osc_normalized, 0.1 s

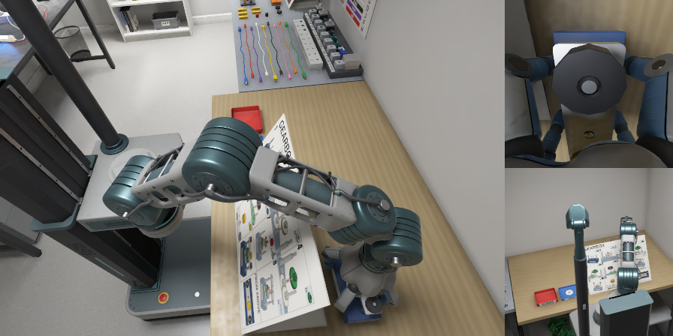R 585 -320 887, -1 0 -100, 71 -71 -1, 100, tips 0 -59 157, 60 0 157, 0 60 157, -59 0 157. Base. Camera 372 -467 1553, 1 61 -80, 99 -9 -5

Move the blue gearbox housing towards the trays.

[0.004, 0.032, 0.047, 0.000, 0.000, 0.000, -0.06, 0.000, 0.000, 0.000, 0.000, 0.000, 0.000, 0.000, 0.000, 0.000, 0.000, 0.000, 0.000, 0.000, 0.000, 0.000]
